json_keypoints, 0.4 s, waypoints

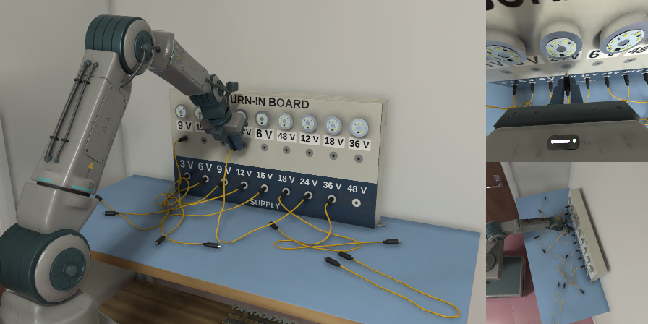R 721 185 195, 63 15 -77, 22 -97 -1, 11. Base. Camera -253 -696 545, 72 63 -29, 66 -75 -2
{"arm": {"points": [645.5, 167.2, 287.1, 717.2, 200.1, 195.4, 724.1, 169.9, 195.2]}, "base": [0.0, 0.0, 0.000]}

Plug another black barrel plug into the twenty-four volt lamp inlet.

{"arm": {"points": [666.1, 171.0, 286.6, 739.5, 198.3, 195.1, 743.9, 178.8, 195.0]}}
